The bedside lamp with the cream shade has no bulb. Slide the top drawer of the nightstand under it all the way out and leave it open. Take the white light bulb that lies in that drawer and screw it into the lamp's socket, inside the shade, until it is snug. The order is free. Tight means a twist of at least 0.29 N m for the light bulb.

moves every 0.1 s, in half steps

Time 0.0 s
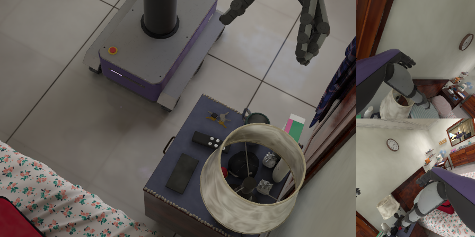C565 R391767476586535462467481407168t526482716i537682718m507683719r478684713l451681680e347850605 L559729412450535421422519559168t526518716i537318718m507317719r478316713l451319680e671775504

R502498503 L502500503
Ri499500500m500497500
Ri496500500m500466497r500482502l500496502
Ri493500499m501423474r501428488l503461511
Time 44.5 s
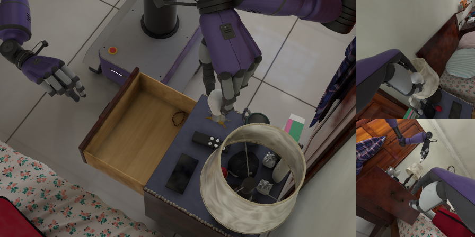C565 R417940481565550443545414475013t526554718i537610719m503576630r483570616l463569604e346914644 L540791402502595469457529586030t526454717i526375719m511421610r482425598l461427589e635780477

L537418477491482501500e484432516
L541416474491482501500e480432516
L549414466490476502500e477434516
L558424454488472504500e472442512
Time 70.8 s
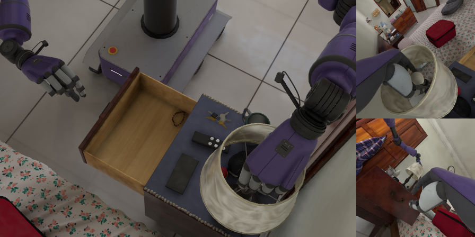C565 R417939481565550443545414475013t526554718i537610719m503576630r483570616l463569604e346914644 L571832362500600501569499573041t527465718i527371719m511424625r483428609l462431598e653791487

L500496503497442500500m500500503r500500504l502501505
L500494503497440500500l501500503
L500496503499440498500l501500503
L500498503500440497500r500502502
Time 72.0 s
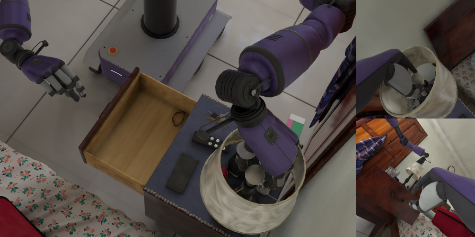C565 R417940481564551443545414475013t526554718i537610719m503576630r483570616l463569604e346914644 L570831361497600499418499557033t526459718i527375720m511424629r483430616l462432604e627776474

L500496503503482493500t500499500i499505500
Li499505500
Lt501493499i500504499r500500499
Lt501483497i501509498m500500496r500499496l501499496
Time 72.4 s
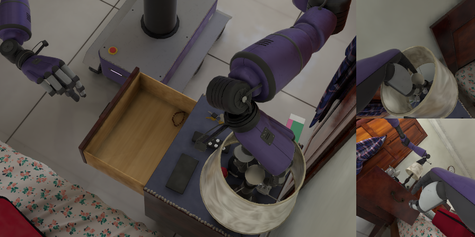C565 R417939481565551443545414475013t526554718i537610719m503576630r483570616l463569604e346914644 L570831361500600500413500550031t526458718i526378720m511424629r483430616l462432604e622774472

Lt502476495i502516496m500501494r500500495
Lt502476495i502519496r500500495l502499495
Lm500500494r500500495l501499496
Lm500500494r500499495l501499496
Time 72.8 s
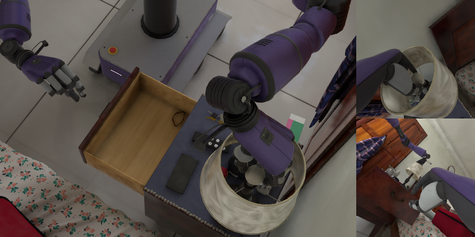C565 R417940481565551443545414475013t526554718i537610719m503576630r483570616l463569604e346914644 L570831361500600500414500550027t526455718i526378719m511425623r483430610l463431599e622774472

Lm500500494r500499495l501499496
Lm500500495r500499495l500499496
Lm500500495r499499495l500499496
Lm500499495r499499495l500499496
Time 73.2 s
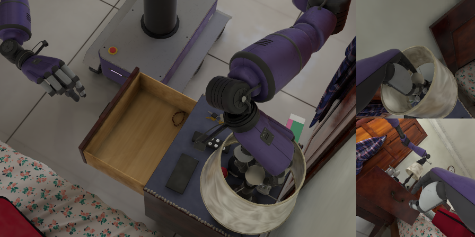C565 R417940481565551443545414475013t526554718i537610719m503576630r483570616l463569604e346914644 L570831361500600500414500550027t526455718i526378719m511425616r483429604l463429594e622774472

hold
Lm500498497r500498497l500499497
hold
Lm500498498r500498498l500499498
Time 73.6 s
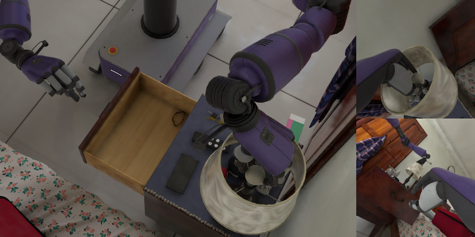C565 R417940481565551443545414475013t526554718i537610719m503576630r483570616l463569604e346914644 L570831361500600500414500550029t526455718i526378719m511422611r483427599l462427590e622774472

L504498502500502500500r499498498
L504498502500524500500
L504500502500554500500e542516515
L507500503498576501500
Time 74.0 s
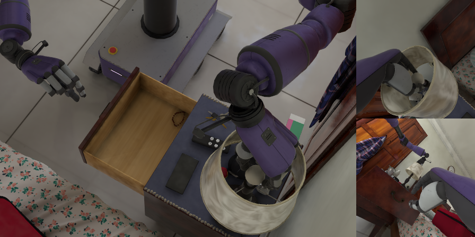C565 R417940481565550443545414475013t526554718i537610719m503576630r483570616l463569604e346914644 L570831361501600501426500567029t526455718i526378719m511421610r482426598l461427589e629776475

L507500503500586503500
L507500503498586504500e571542531
L507500503498580504500
L507500503497574507500
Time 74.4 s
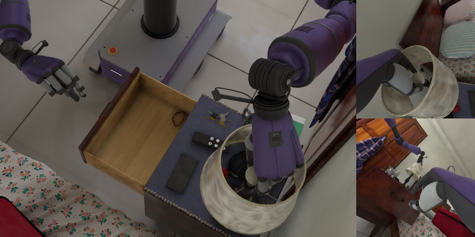C565 R417939481565551443545414475013t526554718i537610719m503576630r483570616l463569604e346915644 L571831362503600501489499599029t528454718i526378719m511421610r482426598l461427589e647784484

L506500501497570507500t499478494r500499500
L506500501497566507500
L506500501497562507500e503512498
L506498501499560506500
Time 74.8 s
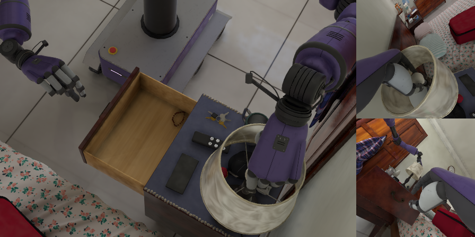C565 R417939481565551443545414475013t526554718i537610719m503576630r483570616l463569604e346914644 L571831361502600500540499592029t527455718i526378719m511421610r483425598l461427589e654791488

L506498501499558506500
L504500499499558506500t498480495i503518496
L504498499500542503500t499491498i501508498
L504498499500520503500t500501500i500499500l500500501
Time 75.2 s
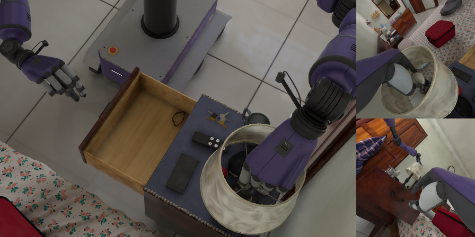C565 R417940481564551443545414475013t526554718i537610719m503576630r483570616l463569604e346914644 L571831361501600500571500570030t528455718i526377719m511421610r483425598l461427589e652792486

L501498502501506502500t500502500i499498500l500500501
Lt500503500i500497500l501500500
L501500502t500504500i500497500l501500500
Lt499509500i500493500m500502507r500503504l501501503
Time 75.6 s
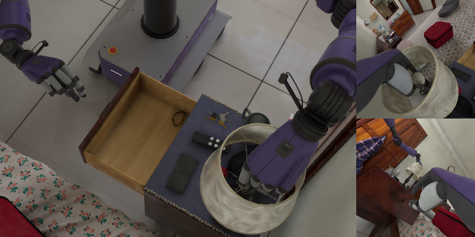C565 R417940481565551443545414475013t526554718i537610719m503576630r483570616l463569604e346914644 L571831361500600500572500570036t528459718i526374719m511421610r483425598l461427589e651792485

L502498503500480500500i500496500m500503512r500502507l502505506
L500498503500456500500t499505500i500499500m500503513r500505508l501502507
L500496503497442500500t499501500m499500511r500502510l502504507e497490500
L500494503497438500500m499499508r500501508l501503505
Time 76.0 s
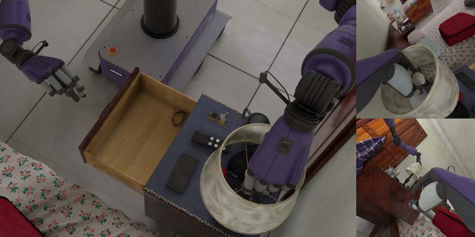C565 R417939481565550443545414475013t526554718i537610719m503576630r483570616l463569604e346914644 L571831361500600500543500590042t526466718i526371719m511424626r483430609l462432598e654792488

L501494504499438498500m500500504r500499506l501502505
L498498504499440498500m500500503r500500504e464472476
L497500502500436497500r500500503l501499503
L500496503502432496500l501499502
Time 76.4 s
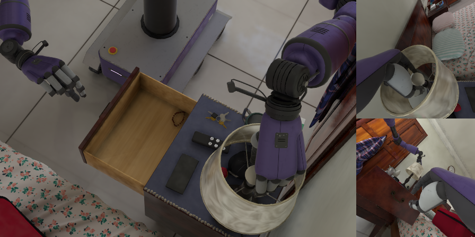C565 R417940481565551443545414475013t526554718i537610719m503576630r483570616l463569604e346915644 L571831361498600499493501600042t526466718i526371719m511425629r483430615l463433602e653789487

L498494501502428496500m500499501l501499502
L498498501502422496500
L497498502504418495500l500500501
L498498501504418495500t500490500i500505500e366448433
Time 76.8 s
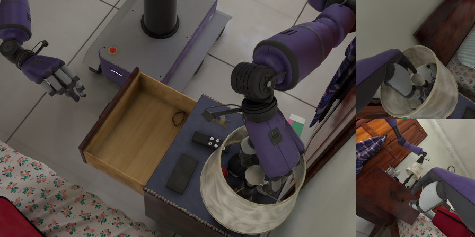C565 R417940481564551443545414475013t526554718i537610719m503576630r483570616l463569604e346914644 L571831361497600498436500577042t526465718i526371719m511424630r483430615l463432604e640782479

L497498502504420495500
L498496504504442495500t500491500i500505500
L498498501505476494500t501498499i500505500
L503498500504496495500i500505500
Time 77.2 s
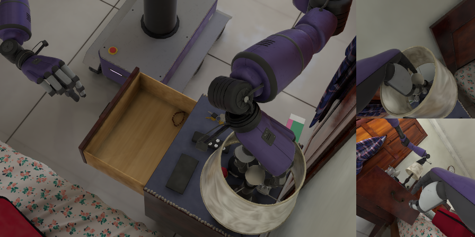C565 R417940481565551443545414475013t526554718i537610719m503576630r483570616l463569604e346914644 L571831361499600500413499550033t526459718i527377719m511424630r483430615l463432604e623776472

Li500505500
Li499505500
Lt500499500i499505500
Lt501492499i501506499m500500498r500500499l501499499
Lt501484497i502513497m500500494r500500495l501499496
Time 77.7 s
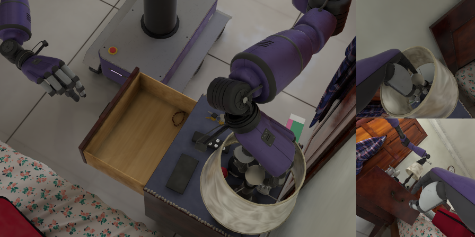C565 R417940481565551443545414475013t526554718i537610719m503576630r483570616l463569604e346914644 L571831361500600500414500551032t526460718i526380720m511424629r483430615l463432604e623776472

L501500504500516500500t502477495i503519495l501499495
L501500504500546500500m500500494r500500495l501499496e531514510
L502498503500570500500i502520495m500500494r500500495l501499496
L504498502500584503500m500500495r500499495l501499496
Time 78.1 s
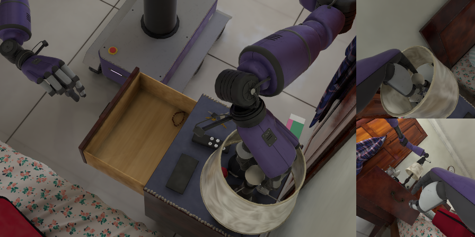C565 R417939481565550443545414475013t526554718i537610719m503576630r483570616l463569604e346914644 L571831361502600501434501575029t527458717i527381720m511424622r483430609l463430598e632778476

L504500502499588506500m500500495r499499495l501499496e574540533
L505498504499582506500m500500495r499499495l500499496
L505498504497574507500t500479496m500500495r499499495l500499496
L504500502497570507500m500499495r500499495l500499496
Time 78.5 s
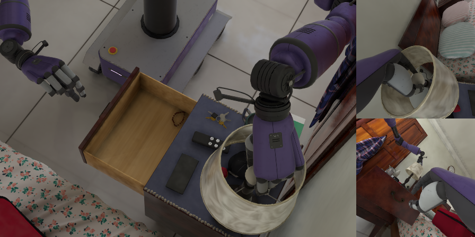C565 R417940481565551443545414475013t526554718i537610719m503576630r483570616l463569604e346915644 L571831361503600501492499600029t528458717i526381719m511424615r483429603l462429593e649787484

L505498504497566507500
L505500504499564506500m500498497r500498497l500499498e509518503
L505500504499562506500
L506500501499560506500
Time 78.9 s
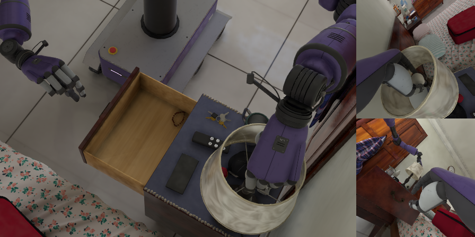C565 R417939481565550443545414475013t526554718i537610719m503576630r483570616l463569604e347914644 L570831361502600501537499593030t528457718i526381719m511422611r483427599l462428590e654792487

L506500501501560504500t499479495m500499499r499497499l500499499
L506498501500546503500t499489498i501510498r500499499
L504498502500524503500t499500500i500501500m500501500r500501500l500500501e470494477
L504500502500508503500t500502500i500499500m500501501l501501501
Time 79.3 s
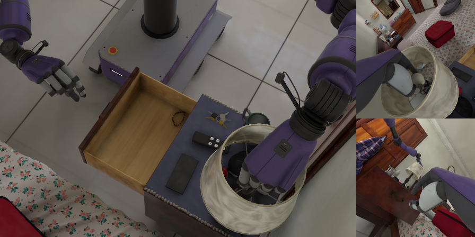C565 R417940481565551443545414475013t526554718i537610719m503576630r483570616l463569604e346914644 L571831361501600500571499571031t528458718i526380719m511421610r483426598l461427589e651793485

Lt500503500i500498500
Lt499504500i500497500
L502498503t499507500i500492500m500501505r500501503l501501503
L501496504500500500500t499505500i500492500m500501510r500504505l501502506
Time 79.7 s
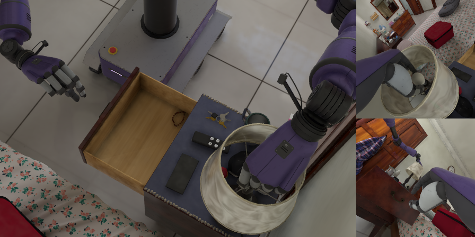C565 R417940481565551443545414475013t526554718i537610719m503576630r483570616l463569604e346914644 L571832361500600500572500570038t527463718i526376720m511422612r483428599l462428590e652793485

L500496503t499502500i500495500m500503513r500502510
Li500499500m499500511r500501507l502504506
Li500501500m499500508r500501506l502503506
Lr500500504
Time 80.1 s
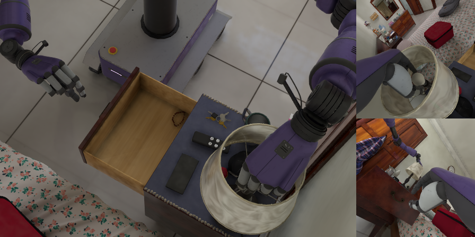C565 R417940481565551443545414475013t526554718i537610719m503576630r483570616l463569604e346914644 L571831361500600500572500570042t527465718i526370720m511424625r483430609l463431598e651793485

Lm500500503r500500504l500500503
Li500501500m500500502r499500503l500500503
Lm500500502r499500503
Lr499499503l500499502
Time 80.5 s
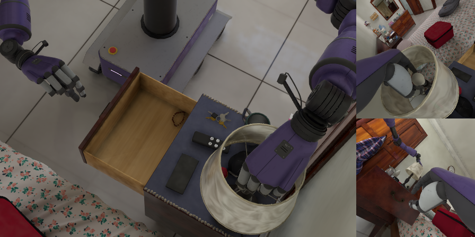C565 R417940481565551443545414475013t526554718i537610719m503576630r483570616l463569604e346914644 L571831361500600500572500570042t526465718i526370720m511424629r483431613l463433602e651793485

Lr500499502
Ll500499501
hold
L502498503500488500500
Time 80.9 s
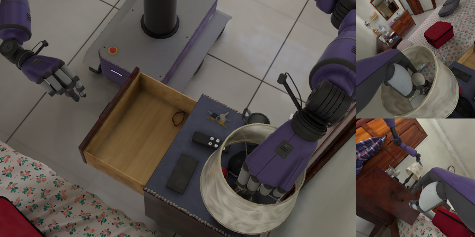C565 R417940481565551443545414475013t526554718i537610719m503576630r483570616l463569604e346914644 L571831361500600500572500570042t526465718i526370720m511424629r483430615l462432604e651793485

L502498503500464500500
L501496504500444500500
L501496504498438501500e492488496
L501498504499440498500
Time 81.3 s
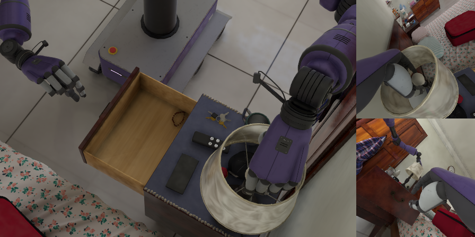C565 R417940481565550443545414475013t526554718i537610719m503576630r483570616l463569604e346914644 L571831361499600500535500594042t526465718i526370720m511424629r483430616l462432604e655793488

L501498504499440498500
L498498504500438497500
L500498503502432496500
L500500503502430496500
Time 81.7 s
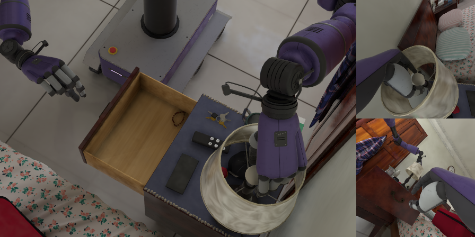C565 R417939481565551443545414475013t526554718i537610719m503576630r483570616l463569604e346914644 L571831361498600499483501599042t526465718i526370720m511424629r483430616l462432604e652790486

L500500503502426496500e408450445
L500500503504418495500
L500496503504416495500t500491500i500506500
L498498504505420494500e362454435
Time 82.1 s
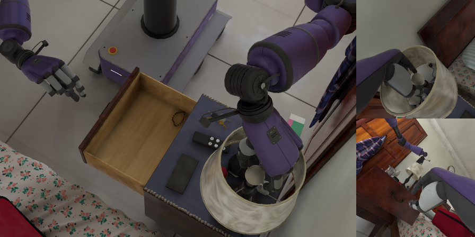C565 R417940481564551443545414475013t526554718i537610719m503576630r483570616l463569604e346915644 L571831361497600498428500569036t527461718i526373720m511424629r483430616l462432604e637781477

L500500503505432494500t500491500i500506500
L500498503504464495500t500498500i500506500
Li500506500
Lt501495499i500503499
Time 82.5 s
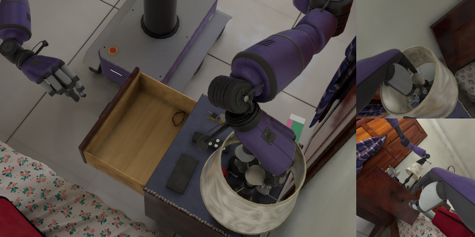C565 R417939481565550443545414475013t526554718i537610719m503576630r483570616l463569604e346914644 L571831361499600499413500550031t527459718i527378720m511424629r483430616l462432604e624777472

Lt500486498i500508498m500500497r500499497l501500497
Lt500478495i501515496m500501494r500500495l501499495
Lt501476495i502519496m500501494r500500495
Lm500500494r500500495l501499496
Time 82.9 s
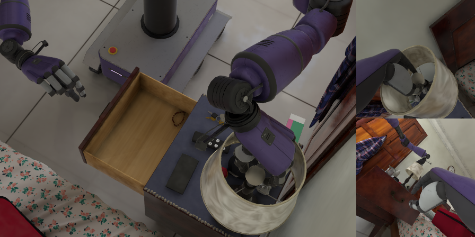C565 R417940481565551443545414475013t526554718i537610719m503576630r483570616l463569604e346914644 L571831361500600500414500551028t527456718i527378719m511425624r483430611l463431600e624777472

L502498503500508500500m500500494r500499495l501499496
L504498502500536500500m500500494r500499495l501499496
L504500502500564500500i502520496m500500495r500499495l501499496
L505500504498582501500m500500495r500499495l500499496e572530530
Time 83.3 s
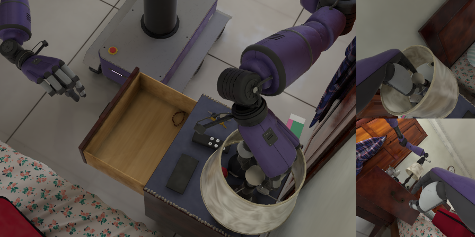C565 R417939481565550443545414475013t526554718i537610719m503576630r483570616l463569604e346914644 L571831361502600501436500577028t527455718i526378720m511425616r483429605l463429594e632780475

L505500504500588503500m500499495r499499495l500499496
L505500504498584504500
L506500501497576507500i503520495m500498497r499498497l500499497
L505500504497572507500e538532520
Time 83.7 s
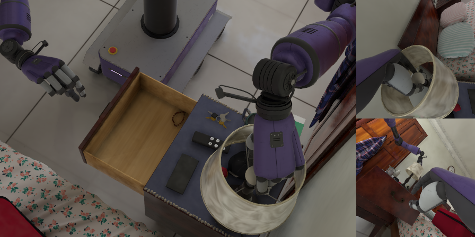C565 R417939481565551443545414475013t526554718i537610719m503576630r483570616l463569604e346915644 L571831361503600501494499600029t527455718i526379719m511423612r482428600l462428590e648788484

L504500502499568506500t500478494m500498498r500498498l500499498
L504500502499564506500r500498498
L504500502497562507500
L505498504499560506500
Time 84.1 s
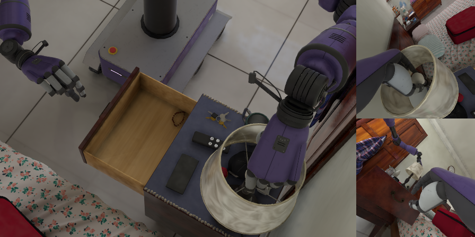C565 R417940481565551443545414475013t526554718i537610719m503576630r483570616l463569604e346914644 L571831361502600500539499592029t526455718i526379719m511421610r483426598l461427589e654793487

L503498505499560506500e476498480
L501498502501554504500t500486497i501513497
L504498502500532503500t500497500i500503500
L502498503500512503500t500501500i500499500l500500501
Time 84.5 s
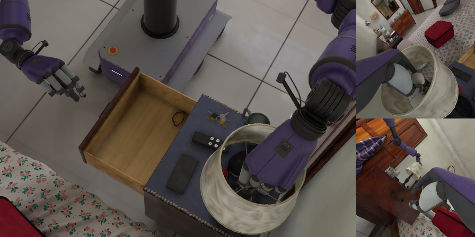C565 R417940481564551443545414475013t526554718i537610719m503576630r483570616l463569604e346915644 L571832361501600500571500570030t526456718i526378719m511421610r483426598l461427589e652793486

Lt500502500i500498500l500500501
L501500502t500504500i501497500l501500500
Lt500507500i500496500m500501502r500501502l501501501
L501498502500492500500t500508500i500493500m500501509r500500506l501503506
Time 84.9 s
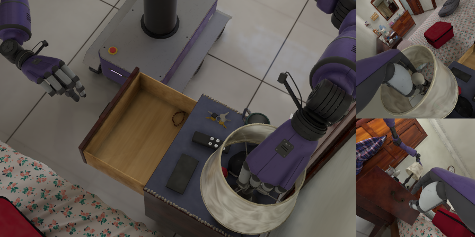C565 R417940481565551443545414475013t526554718i537610719m503576630r483570616l463569604e346915644 L571832361500600499572500570036t526460718i526374719m511422610r483426598l461427589e652793486

L501498504500468500500t500505500i500497500m500503513r500502506l501502505
L501496504500448500500m500502513r500503512l501503510
L501496504500440500500i500502500m500500510
L500496503499438498500m500499506r500499506l501501507e482482488
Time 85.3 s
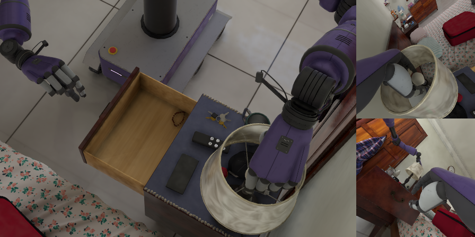C565 R417939481565550443545414475013t526554718i537610719m503576630r483570616l463569604e346915644 L571832362499600500543500590041t526465718i526371719m511424626r483429611l462431600e655794488

L498498501499438498500m500499504r500500504
L498496504500438497500l501500503
L498500504502434496500
L498500501502428496500r500501502
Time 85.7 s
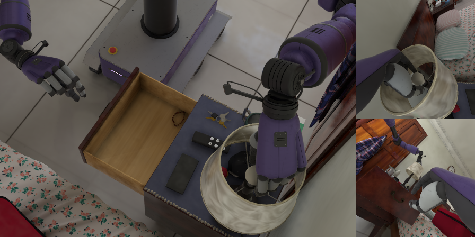C565 R417940481565551443545414475013t526554718i537610719m503576630r483570616l463569604e347914644 L571832361498600499486500599041t526465718i526371719m511424629r483429615l463431604e652791486

L500496503502422496500
L500496503502418496500e391448437
L497498502504416495500t500491500i500505500
L498496501505420494500
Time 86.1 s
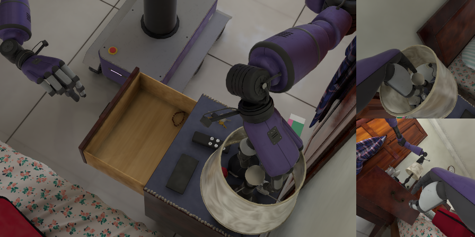C565 R417940481564551443545414475013t526554718i537610719m503576630r483570616l463569604e346914644 L571832361497600498435499576040t526464718i526372719m511424629r483430616l463431604e637783477

L498496501504432492500t500491500i500505500e367462442
L500498503504462492500t500497500i500505500
L500498503503488493500i500505500
L504498502t502496499i500501499
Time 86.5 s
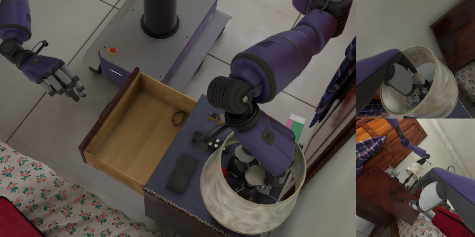C565 R417940481565551443545414475013t526554718i537610719m503576630r483570616l463569604e346915644 L571832362500600499413500550031t525458718i527377720m511424629r483430616l463431604e624778471

Lt502487497i501507498m500500498r500499497l501500498
Lt502479496i501514497m500501494r500500495l501499495
Lt502476494i502519496r500500495
Lt502477495m500500494r500500495l501499496
